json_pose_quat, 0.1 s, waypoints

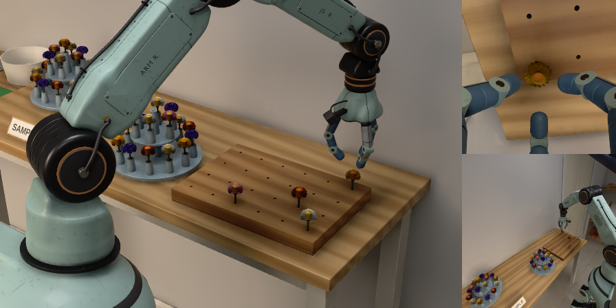R 496 -246 959, 0 0 -100, 62 79 0, 40, tips 0 -28 147, 24 14 147, -24 14 146. Base. Camera -748 -852 1713, 70 52 -48, 59 -81 -1
{"arm": {"position": [0.496, -0.246, 0.959], "rotation": [0.000, 0.327, 0.945, -0.002], "gripper": 0.040, "thumb": [0.000, -0.028, 0.147], "index": [0.024, 0.014, 0.147], "middle": [-0.024, 0.014, 0.146]}, "base": [0.000, 0.000, 0.000]}

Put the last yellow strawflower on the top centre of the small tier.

{"arm": {"position": [0.496, -0.246, 0.949], "rotation": [0.006, 0.328, 0.945, -0.001], "gripper": 0.039, "index": [0.024, 0.014, 0.146], "middle": [-0.023, 0.014, 0.146]}, "base": [-0.001, 0.000, 0.000]}
